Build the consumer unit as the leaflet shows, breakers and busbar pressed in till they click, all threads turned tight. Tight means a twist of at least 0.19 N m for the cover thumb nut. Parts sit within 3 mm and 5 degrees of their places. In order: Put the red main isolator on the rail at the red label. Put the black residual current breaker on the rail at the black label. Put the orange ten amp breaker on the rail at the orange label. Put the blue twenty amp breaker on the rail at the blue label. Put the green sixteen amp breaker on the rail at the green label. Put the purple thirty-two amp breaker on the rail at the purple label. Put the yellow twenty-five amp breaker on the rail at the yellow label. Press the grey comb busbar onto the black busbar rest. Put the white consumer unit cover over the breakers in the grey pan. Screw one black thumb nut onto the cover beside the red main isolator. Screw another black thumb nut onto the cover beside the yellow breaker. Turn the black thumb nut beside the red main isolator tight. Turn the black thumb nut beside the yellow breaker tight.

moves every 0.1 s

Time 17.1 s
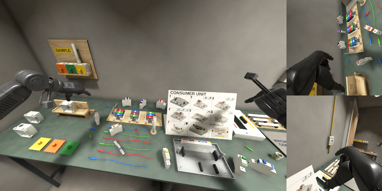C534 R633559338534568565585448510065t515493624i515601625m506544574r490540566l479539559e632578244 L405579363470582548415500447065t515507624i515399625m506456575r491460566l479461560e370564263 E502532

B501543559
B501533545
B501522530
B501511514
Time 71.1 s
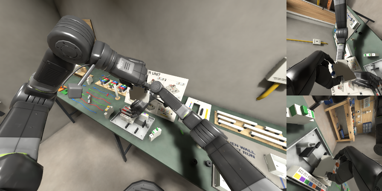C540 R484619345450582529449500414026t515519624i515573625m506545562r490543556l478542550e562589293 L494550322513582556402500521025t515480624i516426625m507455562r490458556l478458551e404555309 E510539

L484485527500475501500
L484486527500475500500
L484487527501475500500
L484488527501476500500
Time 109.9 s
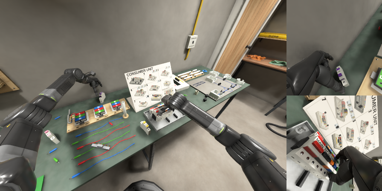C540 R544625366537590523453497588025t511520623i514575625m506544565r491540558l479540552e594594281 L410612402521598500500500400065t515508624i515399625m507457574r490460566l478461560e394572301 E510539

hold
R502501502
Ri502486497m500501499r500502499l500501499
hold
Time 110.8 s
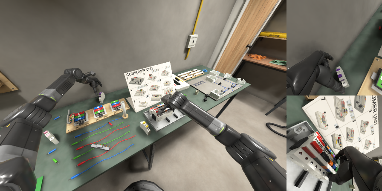C540 R543624365537590522453498588026t513518624i516573625m506545563r490543556l478542551e594593280 L410613401521598500500500400065t515508624i515399625m507457574r490460566l478461560e394572299 E510539

hold
R502500499t501508499i501493499 L501510498t500495500i500507500
R502501499t500499500i500499500 L501521498t500490500i500513500
R502502498i500501500 L501527498t500489500i500513500
Rt500498500i500501500 L501523499t500490499i500512500
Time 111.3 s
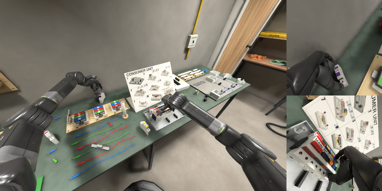C540 R543624365537590523452497588027t513518624i516574625m506545563r490543556l478542551e594593280 L410618401521598499499500400052t515500625i515410625m507457574r490460566l478461560e394574299 E510539

R502501498t500497500i500502500 L501517499501500500500t500490499i500513500
R502500498t500496500i500502500 L501511499t500489500i500513500
R502496498t501490500i500509500m500499504r500500503l500499503 L500504499t500488500i500511500
R501489499t502483500i500517499m500499506r500499504 Lt500489500i500505500
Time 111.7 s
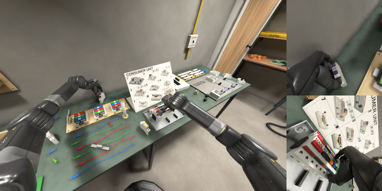C540 R544624365537590523452498588033t513513624i515579625m506544564r490542557l478542551e594593279 L410625401521598500499500400028t515485624i515427625m507457574r490460566l478461560e395577299 E510539

R501475499501499501500t502481500i500520499m500500506r500498507l501498506 Lt500502500i500501500
R498464496502498503500t501483500i500517500m500500506l500499503 Lt501498500i501507499m500500499r500500499l501500499
R487459485507495508500t501491500i500509500m500500505r500500503l500500503 L501495498t501491498i502513497m500500497r500500497l501500497
R474461472511493512500m500500504r500500502l500500502 L501490498t501486498i502515497
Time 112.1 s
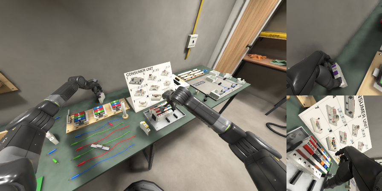C540 R543614364534590525451495587065t515493624i515601625m506544571r490541563l478540556e596590280 L409625401521598500499500400027t515485625i515428625m507457573r490460566l479461559e395577298 E510539

R462475459512490514500t500501500r500500502 L501478498t500486498i501513497m500500497r500500497l501500497
R455490454510490513500m500500501r500500502e503519484 L502466496t500483498i501515497m500500497r500500497l501499497
R450503452503491506500r500500502l501500501 L506452489t501483497m500500497r500500497
R448507454496493498500 L511447479m500500497r500500497l500500498
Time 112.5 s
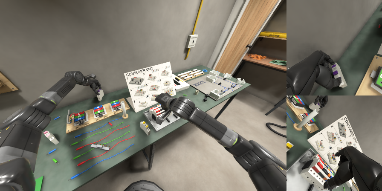C540 R524607347514590542443473577063t515493624i515598626m506544574r490541566l478540558e597597275 L410614399521598500499500400026t515484624i515429625m507457569r490460561l479460555e392573297 E510539

R447511456491495490500 L515450469i502516496m500500497r500499497l500500498
R449512459488498485500l500499501 L517462462499500500500
R460510467490499485500 L516484466i502517496m500500497r500499498l500499498e480492480
R471507475492500489500 L512502476
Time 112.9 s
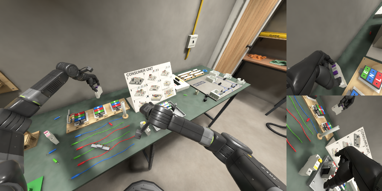C540 R507611333525591532437491577063t515493624i515598626m506544574r490541566l479539559e580597284 L415599389520598500500500400026t515483624i515429625m507457566r490459558l479460553e383568289 E510539

R486504486496500494500 L508508488
Lm500499499r499499499l500499499
hold
hold
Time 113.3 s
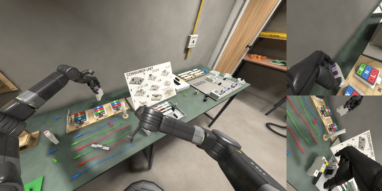C540 R502612328532591527436500577063t515493624i515598626m506544574r490541566l479539560e575597286 L418601384521598500500500400026t515484624i515429625m507456563r490458557l478459551e381568287 E510539

Lm500499499r500499499l500499500
R500505499t500507500i500499499
R500517499t500512500i500493499
R500526499t500512500i500493499
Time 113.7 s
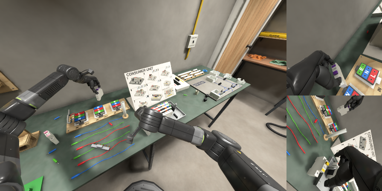C540 R501614328532591527436500577058t515497624i515596627m506544574r490541566l479539560e575598285 L418601384521598500500500400027t515484624i515429625m507455562r490458556l478458551e381568287 E510539

R500527499500500500500t500512500
R501522499t500513500i500493499
R501515499t500512500i500489500e502503497
R501507499500500500500t500510500i500488500
